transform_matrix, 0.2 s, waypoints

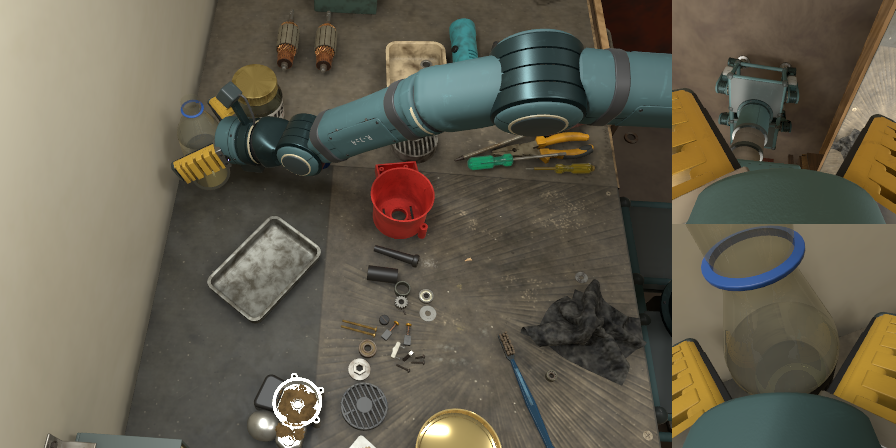R -22 -979 99, -26 -90 -34, -96 28 0, 87. L 530 -80 310, 0 0 -100, 0 -100 0, 87. Camera 572 -728 921, -49 -3 -87, -7 100 0
right matrix: -0.096 -0.961 -0.259 -0.022 -0.327 0.276 -0.904 -0.979 0.940 -0.002 -0.341 0.099; gripper: 0.087
left matrix: 1.000 -0.001 0.000 0.530 -0.001 -1.000 0.000 -0.080 0.000 0.000 -1.000 0.310; gripper: 0.087

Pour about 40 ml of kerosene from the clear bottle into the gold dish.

right matrix: -0.095 -0.961 -0.259 -0.022 -0.328 0.276 -0.904 -0.978 0.940 -0.001 -0.342 0.099; gripper: 0.055
